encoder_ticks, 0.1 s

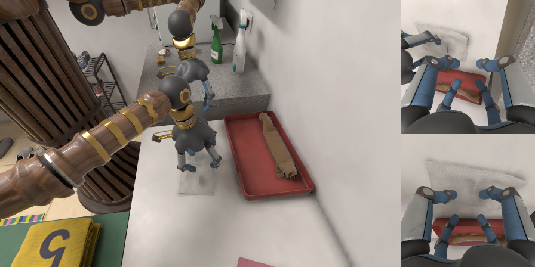R joints 39 82 -93 109 72 -83 1, 685 -96 880, 18 6 -98, 33 94 12, 77, tips 0 -48 179, 48 0 179, 0 48 179, -49 0 178. L joints 47 92 -92 125 79 -71 60, 615 76 959, 24 -24 -94, -90 30 -31, 59, tips 0 40 178, 40 0 179, 0 -39 179, -39 0 179. Torso joints 253. Base. Camera 834 -444 1419, -26 62 -74, 94 33 -5
2492,2980,993,3289,2871,1101,2058,77,0,-48,179,48,0,179,0,48,179,-49,0,178,2582,3096,1004,3470,2949,1245,2734,59,0,40,178,40,0,179,0,-39,179,-39,0,179,253,0,0,2048

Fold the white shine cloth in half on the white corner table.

2498,2990,1003,3294,2885,1095,2055,77,0,-48,179,49,0,179,0,49,178,-49,0,178,2582,3097,1006,3470,2951,1244,2733,60,0,40,178,40,0,178,0,-40,179,-40,0,179,251,0,0,2048
